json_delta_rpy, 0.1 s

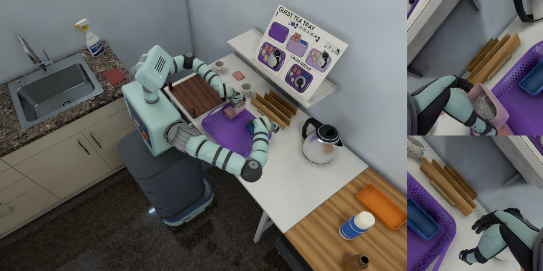R 510 -322 123, 0 0 -100, 100 3 0, 47, tips 12 9 104, 18 69 105, 4 69 105. L 504 -53 124, 0 0 -100, -100 -3 0, 77, tips 13 8 104, 18 -81 105, 3 -82 105. Base. Camera -168 -834 1318, 26 50 -83, 82 -56 -8

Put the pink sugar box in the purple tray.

{"left": {"position": {"x": -4.1, "y": -9.3, "z": -3.3}, "rotation": {"roll": -0.2, "pitch": -0.2, "yaw": 0.5}, "grip": 0.77}}
